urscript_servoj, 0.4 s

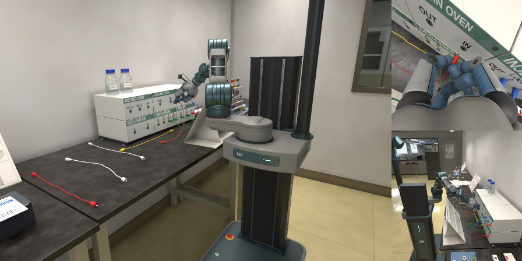R joints 84 66 34 89 -51 31 75, -200 -596 987, 19 -66 -72, -96 1 -26, 0, tips 0 -26 160, 5 0 152, 0 -12 139, 23 0 98. Torso joints 576. Base. Camera 1006 338 1250, -80 -53 -29, -55 83 -2
servoj([1.4659, 1.1497, 0.5879, 1.5554, -0.8979, 0.5433, 1.3009])
rq_move(255)
set_thumb([0.000, -0.026, 0.160])
set_index([0.005, 0.000, 0.152])
set_middle([0.000, -0.012, 0.139])
set_ring([0.023, 0.000, 0.098])
set_torso([0.576])
set_base([0.000, 0.000, 0.0000])

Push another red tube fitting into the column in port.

servoj([1.4614, 1.1506, 0.5881, 1.5562, -0.8916, 0.5339, 1.2996])
set_thumb([0.000, 0.004, 0.145])
set_index([-0.010, 0.000, 0.141])
set_middle([0.000, -0.006, 0.144])
set_base([0.000, 0.000, 0.0005])
